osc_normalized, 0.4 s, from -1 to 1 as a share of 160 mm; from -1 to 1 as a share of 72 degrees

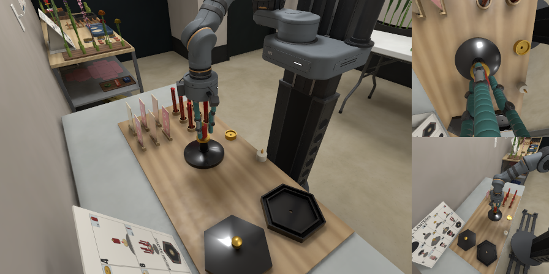R 503 47 122, 0 0 -100, -82 -57 0, 36. Base. Camera 808 582 594, -39 -67 -63, -85 53 -3

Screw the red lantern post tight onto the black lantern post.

[0.002, -0.002, 0.000, 0.000, -0.002, 0.636, 0.43, 0.000, 0.000, 0.000]
